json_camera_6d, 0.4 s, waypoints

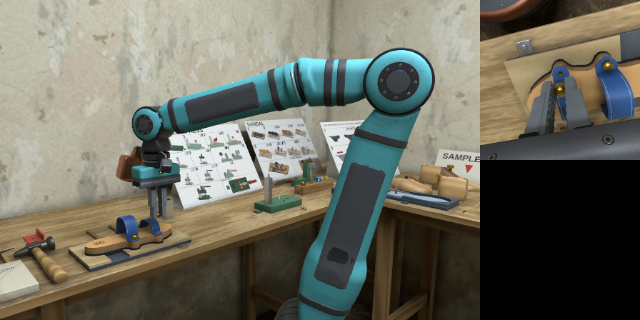R -207 131 975, 0 99 17, -75 11 -65, 13. Camera 386, 0 -99 -17
{"arm": {"position": [-0.207, 0.131, 0.975], "rotation": [0.662, 0.122, -0.739, -0.749, 0.112, -0.653], "gripper": 0.013}}

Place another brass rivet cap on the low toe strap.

{"arm": {"position": [-0.207, 0.155, 0.979], "rotation": [0.662, 0.122, -0.739, -0.749, 0.112, -0.653], "gripper": 0.000}}
